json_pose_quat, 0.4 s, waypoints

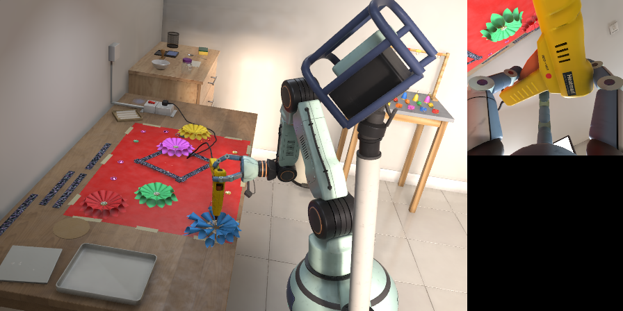R 342 -293 930, 98 18 -10, 0 49 87, 70, tips 0 -49 146, 60 34 148, -11 4 144. Base. Camera 218 1137 1722, 4 -89 -45, -99 -11 13
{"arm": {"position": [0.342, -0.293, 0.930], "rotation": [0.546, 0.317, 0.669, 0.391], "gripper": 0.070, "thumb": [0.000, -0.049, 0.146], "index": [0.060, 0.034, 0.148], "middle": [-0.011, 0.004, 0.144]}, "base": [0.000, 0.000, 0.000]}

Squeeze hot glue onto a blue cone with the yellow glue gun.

{"arm": {"position": [0.342, -0.294, 0.930], "rotation": [0.545, 0.318, 0.669, 0.392], "gripper": 0.054, "thumb": [0.000, -0.020, 0.140], "index": [0.026, 0.013, 0.148], "middle": [0.011, -0.010, 0.127]}}
